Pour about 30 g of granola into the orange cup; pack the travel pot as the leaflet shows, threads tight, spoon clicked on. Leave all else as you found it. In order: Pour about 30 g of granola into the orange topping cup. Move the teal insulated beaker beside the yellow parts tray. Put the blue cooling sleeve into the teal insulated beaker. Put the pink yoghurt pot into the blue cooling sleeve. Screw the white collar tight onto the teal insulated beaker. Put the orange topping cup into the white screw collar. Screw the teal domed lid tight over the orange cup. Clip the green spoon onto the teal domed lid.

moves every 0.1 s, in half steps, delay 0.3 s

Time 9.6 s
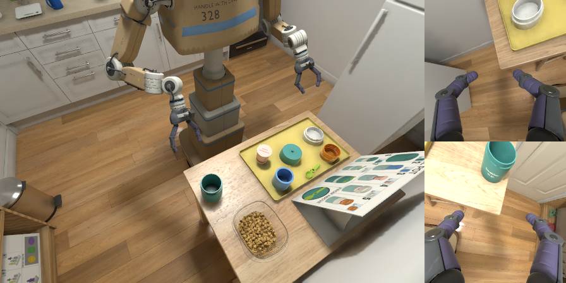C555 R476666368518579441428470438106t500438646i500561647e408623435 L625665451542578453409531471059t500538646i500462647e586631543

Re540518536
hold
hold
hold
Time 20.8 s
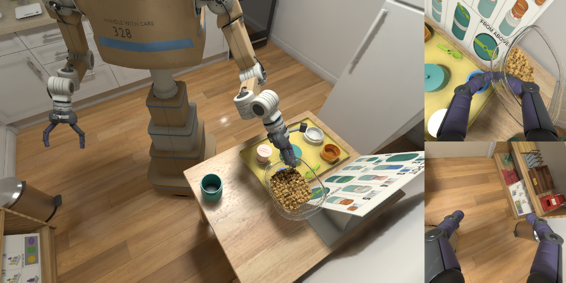C555 R349665369482578440405469489106t500438646i500561647e348632470 L573648336549575455464471411000t500506645i500493646e545623420

L581474577513504494500
L581478577513504494500
L583480578515504494500
L583484578515502492500
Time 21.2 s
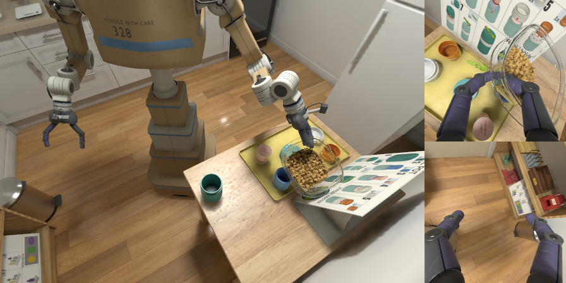C555 R349665369482578440405469489106t500438646i500561647e348631470 L590642351551577462460482410000t500506645i500494646e552622429

L583486578515502492500
L583488578513504494500
L583492578514504496500
L581494579515504494500
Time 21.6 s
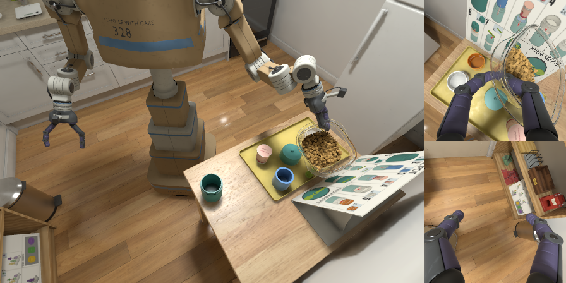C555 R349665369482578440405469489106t500438646i500561647e348631470 L607638367553578468456493410000t500506645i500494646e551623434

L583496578515504494500i500543466
L581500579515504494500
L579506577516504496500
L579512577516504496500
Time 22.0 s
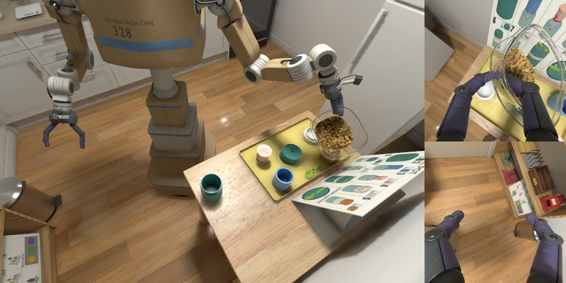C555 R349665369482578440405469489106t500438646i500561647e348631470 L625637383555579474453504412000t500506645i500494646e550624431

L576516575514504496500
L560524560512504496500
L541528542510502496500
L520516523
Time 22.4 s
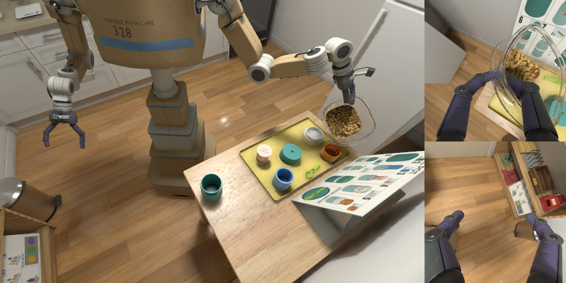C555 R350665369482578440406469489106t500438646i500561647e348631470 L643639399557580481450515415000t500506645i500494646e553620427

L504502510
hold
hold
hold
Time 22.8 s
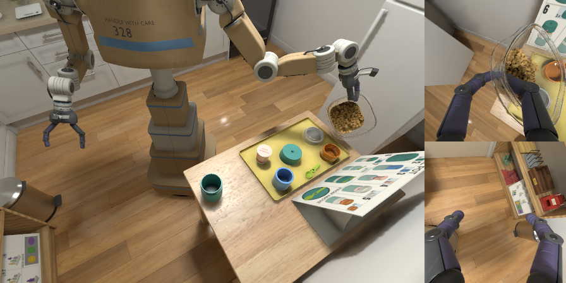C555 R350665369482578440406469489106t500438646i500561647e348631470 L653644408558580485448521417000t500506645i500494646e556617425

hold
hold
L496498503
hold
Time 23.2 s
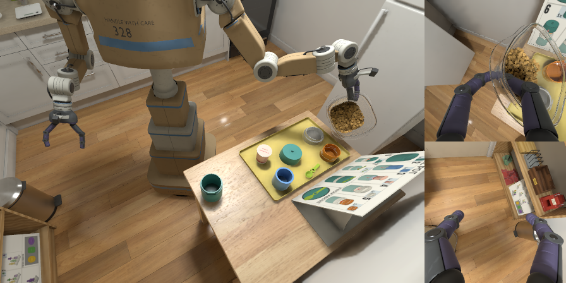C555 R350665369482578440405469489106t500438646i500561647e348631470 L653645409558580485449522417000t500506645i500494646e556617425

hold
L498494502
hold
hold
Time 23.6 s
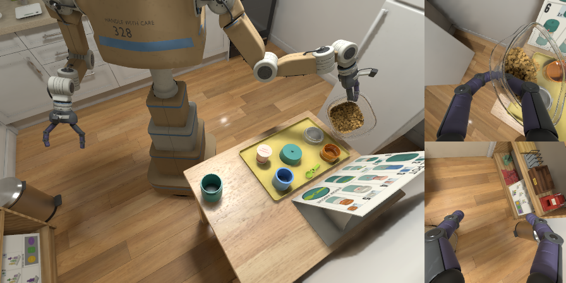C555 R350665369482578440406469489106t500438646i500561647e348631470 L653645409558580485449522417000t500506645i500494646e556617425

L497490494505502491500
L494486489512506484500
L492482485518504483500
L489484483520502485500
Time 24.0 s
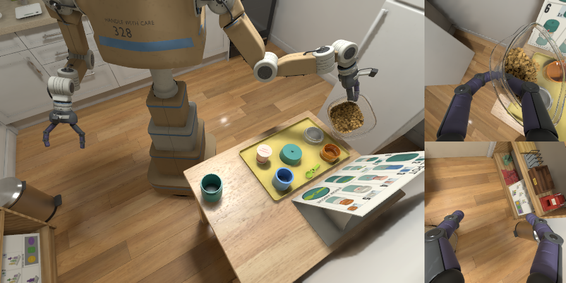C555 R350665369482578440406469489106t500438646i500561647e348631470 L653645409558580485449522417000t500506645i500494646e556617425

L487488482520502485500
L485494480520502487500
L485502480520500487500
L487508484519500489500
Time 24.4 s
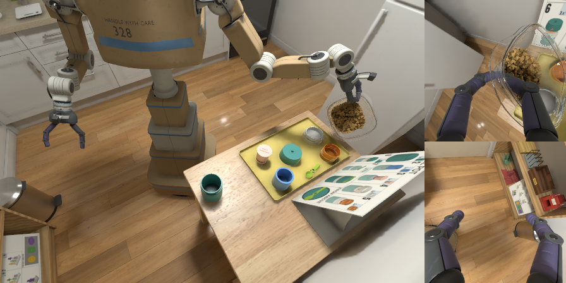C555 R349665369482578440405469489106t500438646i500561647e348631470 L652642405567574493450538422000t500506645i500494646e554620430

L491506491511500492500
hold
hold
hold
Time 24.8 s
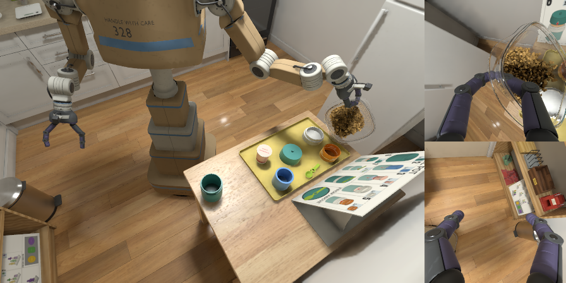C555 R349665369482578440406469489106t500438646i500561647e348631470 L649643401573568504454554430000t500506645i500494646e556620435

hold
hold
hold
hold
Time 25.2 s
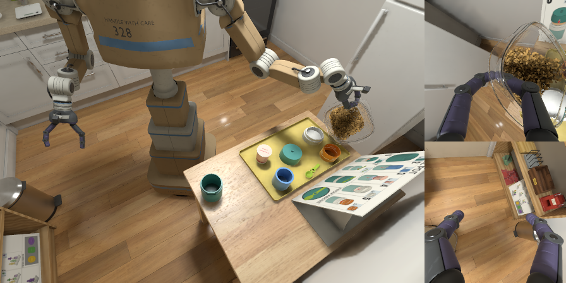C555 R350665369482578440406469489106t500438646i500561647e348631470 L649644401574567505455556430000t500506645i500494646e556620435

hold
hold
L496494501500500500500
hold
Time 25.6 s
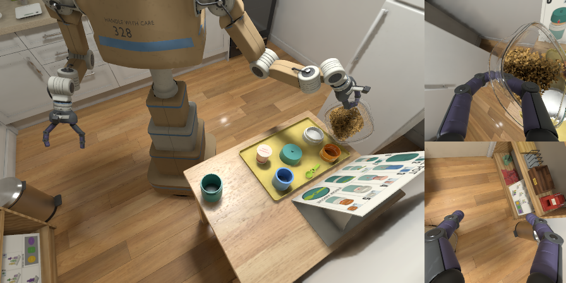C555 R350665369482578440406469489106t500438646i500561647e348631470 L649644401574567505455556430000t500506645i500494646e556620435

L498496502
hold
hold
L495494497506500497500
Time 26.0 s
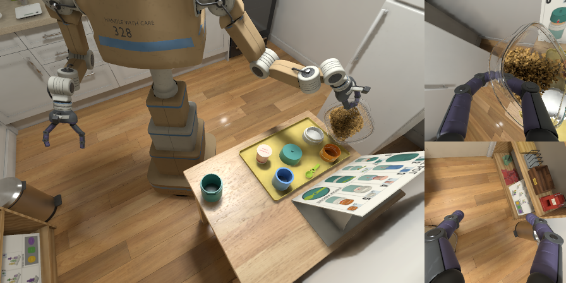C555 R350665369482578440406469489106t500438646i500561647e348631470 L649644401574567505455556431000t500506645i500494646e556620435

L493496491509498495500
L492496489511498492500
L492498489513500492500
L493496491513500492500
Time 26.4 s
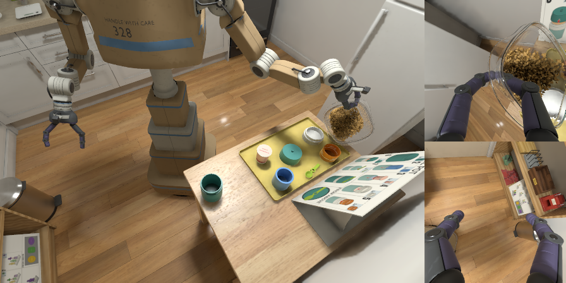C555 R350665369482578440406469489106t500438646i500561647e348631470 L649644400575566506455557432000t500506645i500494646e556620435

L491498491513500492500e514488498
L490496489513500492500
L490494489511500492500
L490492489511500492500
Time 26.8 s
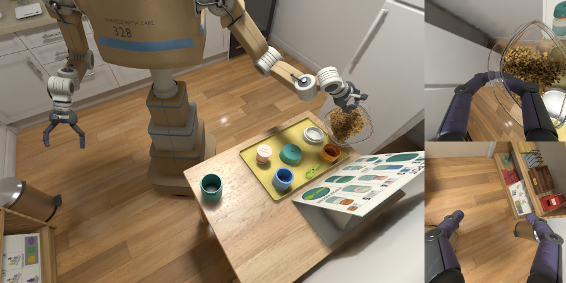C555 R350665369482578440406469489106t500438646i500561647e348631470 L648644398578561513459566437000t500506645i500494646e559617434

L491492491513500492500
L491492491513500494500
L490492489511500492500
L490492489511500492500
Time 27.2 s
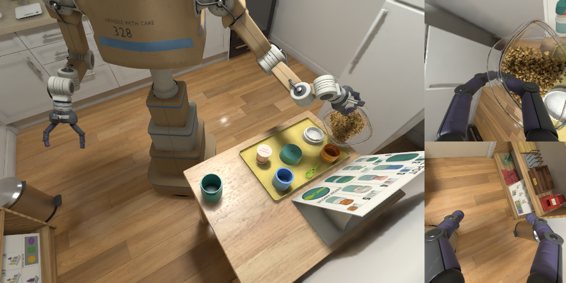C555 R350665369482578440406469489106t500438646i500561647e348631470 L646644395582554519464574444000t500506645i500494646e561615432

L490492489513500492500
L490490489513500492500
L490490489513500492500
L490490489513500492500
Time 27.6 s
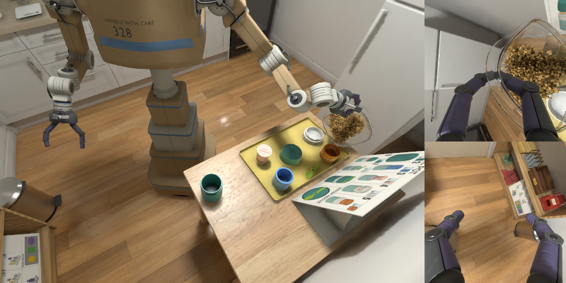C555 R350665369482578440405469489106t500438646i500561647e348631470 L645643393585547523468581451000t500506645i500494646e562613428

L491490491511500492500
L493492495507500495500
hold
L496494503
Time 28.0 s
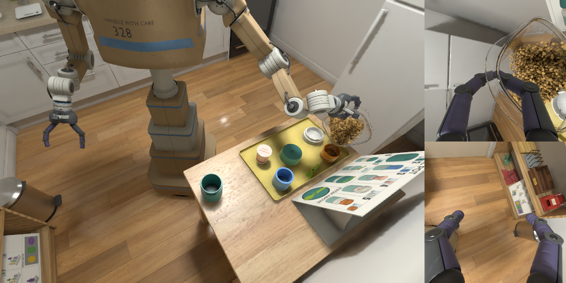C555 R349665369482578440406469489106t500438646i500561647e348631470 L643642390588540528473588460000t500506645i500494646e561611422

hold
hold
hold
hold
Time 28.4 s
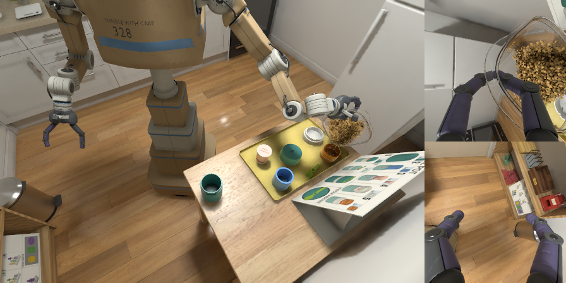C555 R349665369482578440406469489106t500438646i500561647e348631470 L642641389588537529475589463000t500506644i500494646e560611420

L499498504498500500500
L504502516487500508500
L512506526478500514500
L517504532472500516500
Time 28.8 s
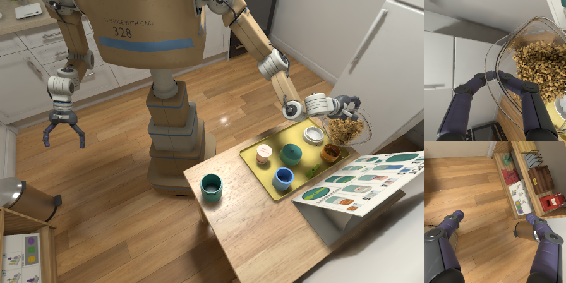C555 R349665369482578440406469489106t500438646i500561647e348631470 L642641390588537529475589463000t500506644i500494646e560611420

L517502532470500517500
L515498530470500517500
L515494530472500516500
L515488532472500516500
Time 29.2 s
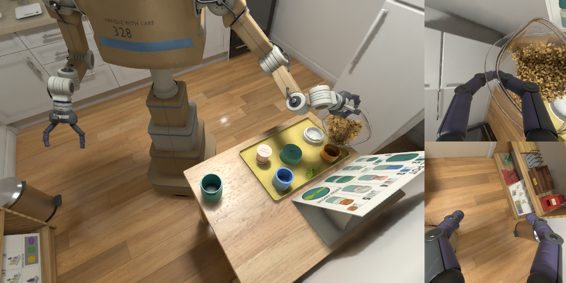C555 R350665369482578440405469489106t500438646i500561647e348631470 L644643393585546525469583453000t500506644i500494646e562613429

L518484536472500516500
L518482538472500514500
L518482536474500514500
L510486523483500509500
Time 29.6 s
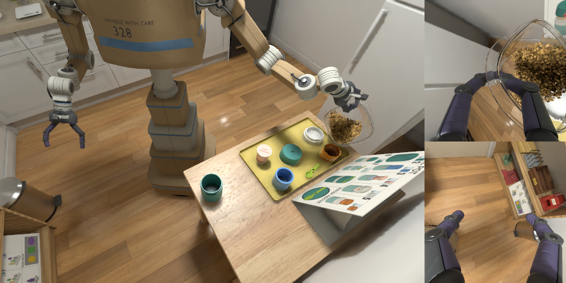C555 R349665369482578440406469489106t500438646i500561647e348632470 L649644399577563511458564436000t500506644i500494646e559618436

L502492510
hold
hold
L498496502498498500500
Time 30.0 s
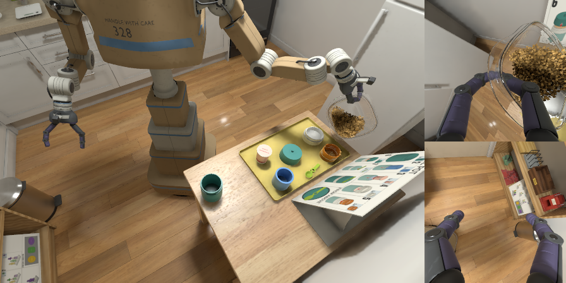C555 R350665369482578440406469489106t500438646i500561647e348632470 L652641405570571500452547426000t500506645i500494646e556620434

hold
hold
hold
hold
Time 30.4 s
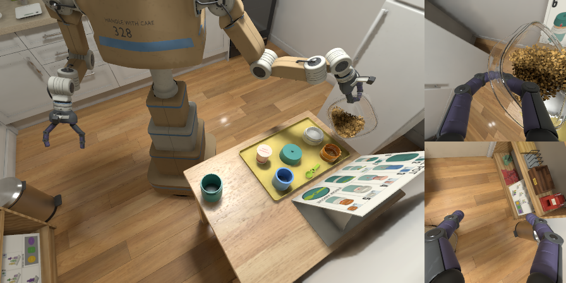C555 R350665369482578440406469489106t500438646i500561647e348632470 L652642406570571500452547426000t500506645i500494646e556620434

hold
hold
L489500483513502492500
L480506465526502484500e520488523
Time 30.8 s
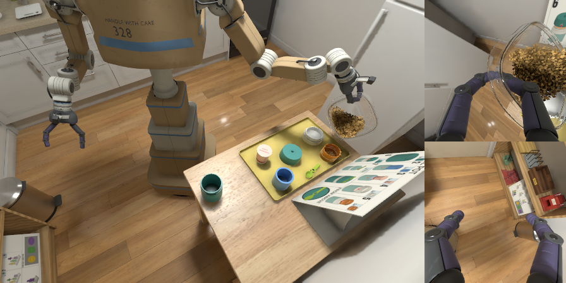C555 R350665369482578440406469489106t500438646i500561647e348632470 L652642406570571500453547425000t500506645i500494646e556620434

L476510463531500481500
L477508469529500481500
L477504469531500481500
L475496469531500481500
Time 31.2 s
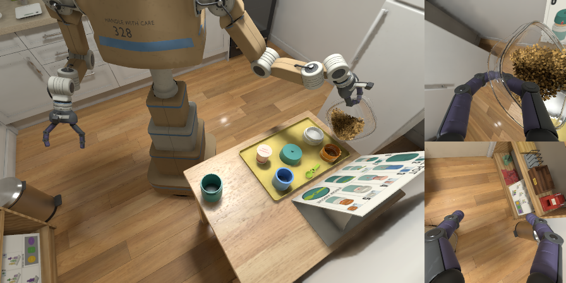C555 R349665369482578440406469489106t500438646i500561647e348632470 L650643402575566506455557431000t500506645i500494646e558619436

L472488462537502478500e506474432
L469484454545502475500e485480405
L466480449548500470500
L466478449546500471500
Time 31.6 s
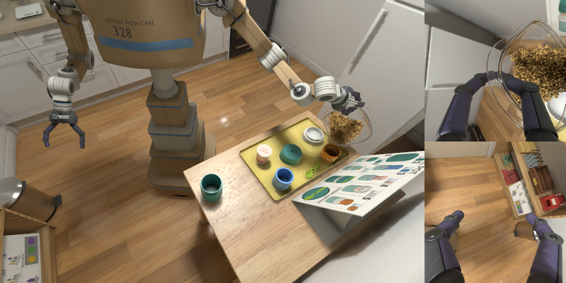C555 R350665369482578440406469489106t500438646i500561647e348631470 L646644395583551521465577447000t500506644i500494646e563613433

L482486478518500487500
L512500526480500513500
L531512558456500529500
L534512560448502530500e547510620
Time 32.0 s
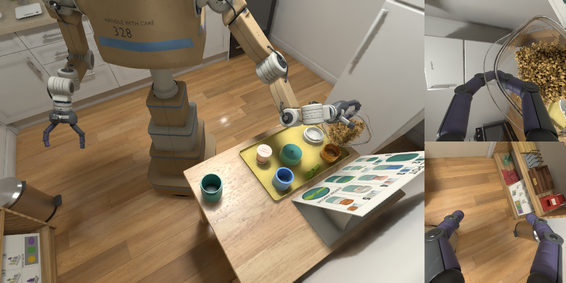C555 R350665369482578440406469489106t500438646i500561647e348631470 L640640385591524534483596477000t500506644i500494646e555610411

L528504548453500525500e517518599
L522494539463500522500
L518490536467500519500
L518486538468500517500
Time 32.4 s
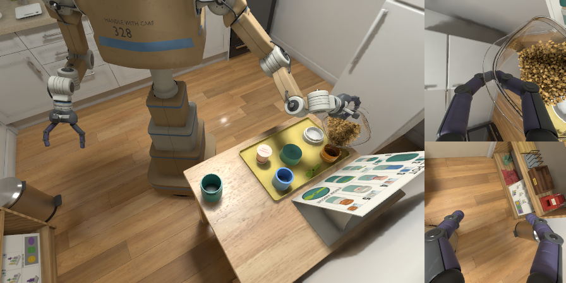C555 R350665369482578440406469489106t500438646i500561647e348631470 L645644393586545525469584455000t500506644i500494646e563612428

L520482537468500517500
L520480537468498517500
L512484528476498514500
hold
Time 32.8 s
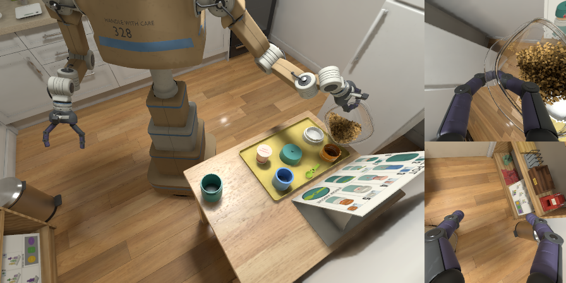C555 R349665369482578440405469489106t500438646i500561647e348632470 L649644400577563511457563436000t500506644i500494646e560617438

L499494504
hold
hold
hold
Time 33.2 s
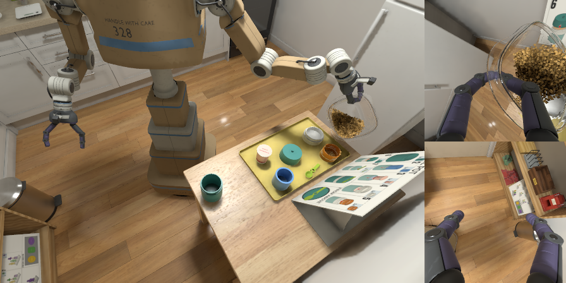C555 R350665369482578440406469489106t500438646i500561647e348632470 L652641405571571500452548426000t500506644i500494646e556620435

hold
hold
hold
hold
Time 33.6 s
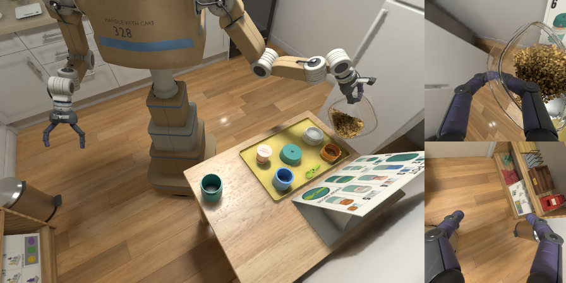C555 R350665369482578440406469489106t500438646i500561647e348632470 L652641405571571500453548426000t500506644i500494646e556620435

hold
hold
L495498491509504495500
L493502479520508487500
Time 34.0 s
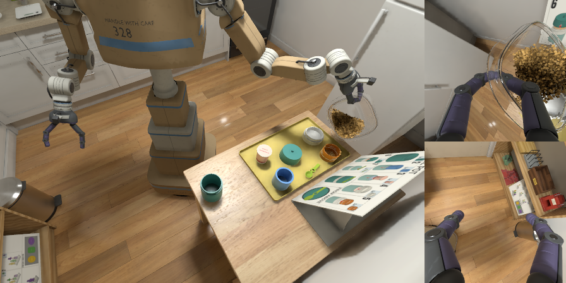C555 R350665369482578440406469489106t500438646i500561647e348632470 L652641405571571500453548426000t500506644i500494646e556620435

L488508476526506484500
L484510478524502484500
L484508478524500486500
L482504476524500486500
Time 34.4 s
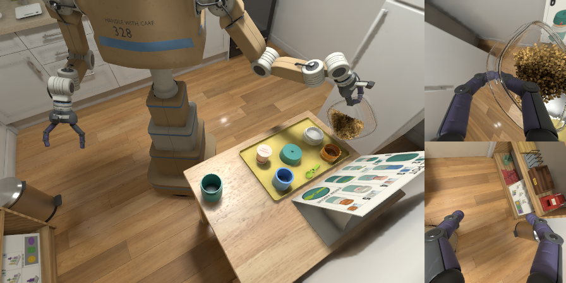C555 R349665369482578440406469489106t500438646i500561647e348632470 L652642402574567504453556431000t500506644i500494646e557619437

L482496476524502486500
L480492475526502484500
L474488466533500481500
L469484458541500475500
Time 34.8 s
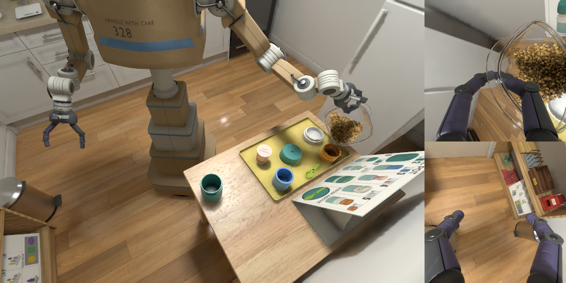C555 R350665369482578440406469489106t500438646i500561647e348632470 L649644397581556515460573444000t500506644i500494646e562615436

L466480453546500473500
L463480445550500470500
L481484471524500484500
L509496519483502509500
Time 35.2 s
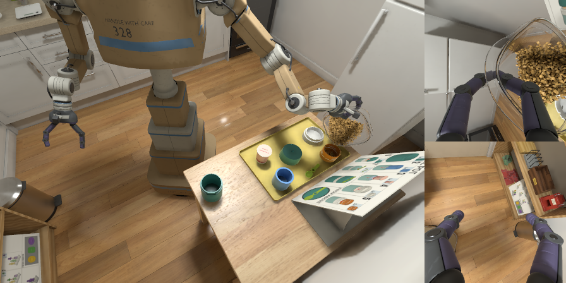C555 R349665369482578440406469489106t500438646i500561647e348632470 L644643390588538527472589465000t500506644i500494646e564610425

L529512556458502527500
L534510560450500530500e546504612
L528506548454500527500e519514596
L522498539461500522500e495526570
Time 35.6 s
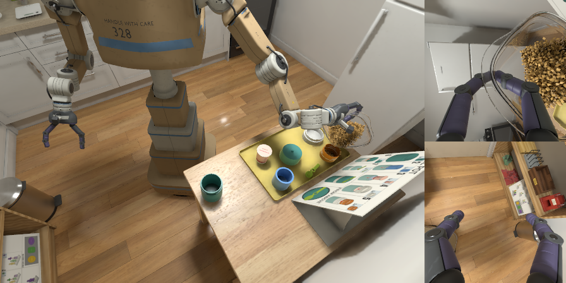C555 R349665368482578440405469489106t500438646i500561647e348631470 L641641385591526532480596478000t500505644i500494646e559610416

L518494536467500519500e478532544
L515488534468500517500e473530524
L515484532468500517500
L515480530469500519500
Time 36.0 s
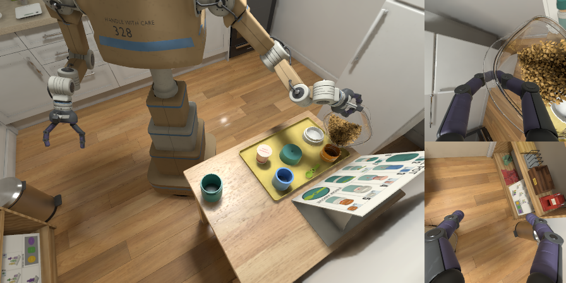C555 R350665369482578440406469489106t500438646i500561647e348632470 L648644395583553518462577449000t500505644i500494646e564613436

L512482524472498516500
L506486515483498509500
hold
hold
